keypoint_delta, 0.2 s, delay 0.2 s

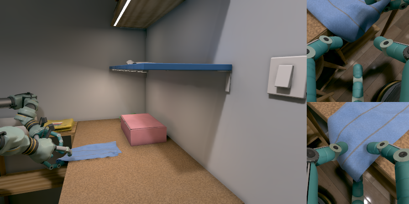R -376 366 758, 37 57 73, 64 41 -65, 34, tips 0 -26 146, 21 12 146, -22 13 146. L -468 377 842, 72 58 -38, -14 -41 -90, 55, tips 0 36 147, 31 -18 147, -31 -18 147. Base. Camera 385, 0 17 99, 100 -1 0

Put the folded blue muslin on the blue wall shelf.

R498498498511508489489493512t500509498i489494496m511493496 L500500500501502504500498496t500500500i499500500m501500500
